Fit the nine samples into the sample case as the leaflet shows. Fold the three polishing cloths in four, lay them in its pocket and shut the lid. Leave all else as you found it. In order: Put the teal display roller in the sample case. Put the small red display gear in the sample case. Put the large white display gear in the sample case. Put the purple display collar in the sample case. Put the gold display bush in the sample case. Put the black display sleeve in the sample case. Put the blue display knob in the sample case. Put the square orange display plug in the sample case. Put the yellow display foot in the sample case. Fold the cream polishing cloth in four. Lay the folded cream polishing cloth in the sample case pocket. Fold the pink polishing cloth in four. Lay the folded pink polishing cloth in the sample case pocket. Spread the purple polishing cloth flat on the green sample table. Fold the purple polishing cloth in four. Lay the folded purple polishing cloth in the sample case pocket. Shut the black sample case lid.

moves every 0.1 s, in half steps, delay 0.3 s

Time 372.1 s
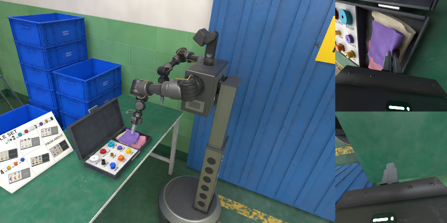C530 R505731691500600500407500537000e542629726 L452750597479586455536550578002e463650585

L512502518
L514502517
L510502510
hold
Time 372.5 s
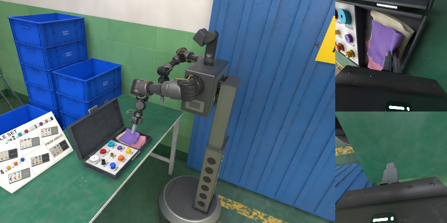C530 R505731691500600500407500537000e542629726 L453750598479587455536550579002e465650587

L500500500
hold
hold
hold
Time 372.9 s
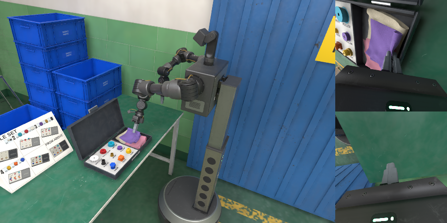C530 R505731691500600500407500537000e542629726 L454751600479586455536550578002e466651588

L499498498500500500510
L498494497500500500515
L496490493
L496488493500500500510
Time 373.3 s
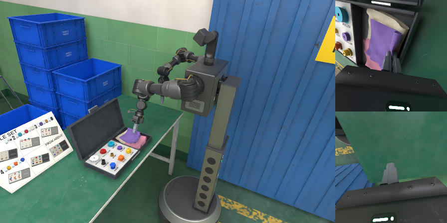C530 R505731691500600500407500537000e542629726 L454751600479586455536550578002e466651588

L499480498e494474501
L501470506e498460513
L506458515e502448520
L509448520e505442525
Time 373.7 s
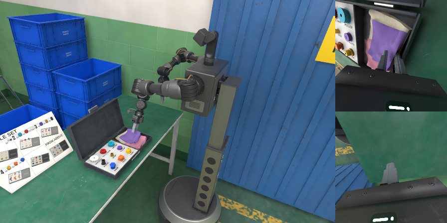C530 R505731691500600500407500537000e542628726 L454749599479587455537550578020e465648587

L511430524e507426528
L513414523500500500503e504414519
L520404516e504404519
L525408509499500498500e506408510
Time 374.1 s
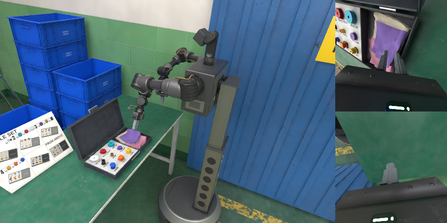C530 R505731691500600500407500537000e542629726 L455740602478586455537550578020e465636592

L520438503
hold
hold
L498502501
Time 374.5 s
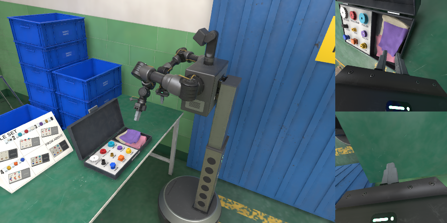C530 R505731691500600500407500537000e542628726 L459722605478587455537550578023e466619594

hold
hold
hold
R502500499500500500516 L496482493504488500497e490474487
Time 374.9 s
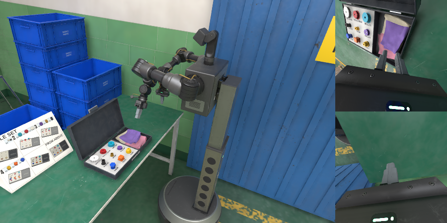C530 R505731691500600500407500537000e542628726 L459721605479587455537550578023e466619594

R499500498500500500533 L489464488511476499500e478454469
L484452484512470498500e471444456
R499498498500500500540 L486452483512470498500e467456450
R502498499500500500533 L486452483511470496500e468462447
